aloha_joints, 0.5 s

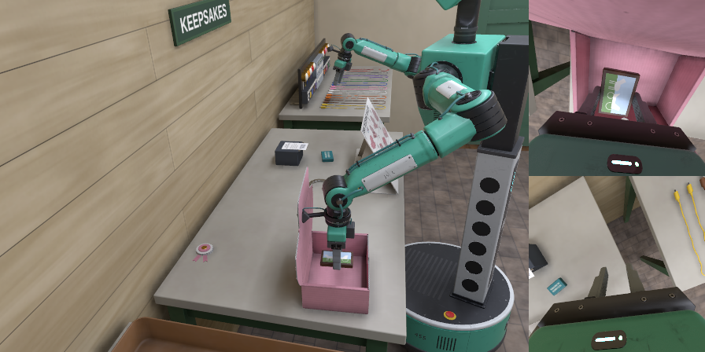R joints 64 39 -46 91 59 -102 31, 697 -289 272, 28 2 -96, 8 -100 1, 34. L joints 74 124 -106 93 98 -61 -10, 127 794 115, 0 0 -100, 42 -91 0, 58. Torso joints 669. Base. Camera -300 1610 861, 56 -69 -46, -80 -59 -8
[1.299, 2.163, -1.845, 1.619, 1.718, -1.071, -0.175, 0.53, 1.117, 0.683, -0.808, 1.585, 1.026, -1.775, 0.545, 0.31, 0.669, 0.000, 0.000, 0.000]

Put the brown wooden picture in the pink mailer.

[1.373, 2.059, -2.072, 1.525, 1.724, -0.906, -0.183, 0.49, 1.116, 0.684, -0.807, 1.586, 1.026, -1.774, 0.545, 0.31, 0.670, 0.000, 0.000, 0.000]
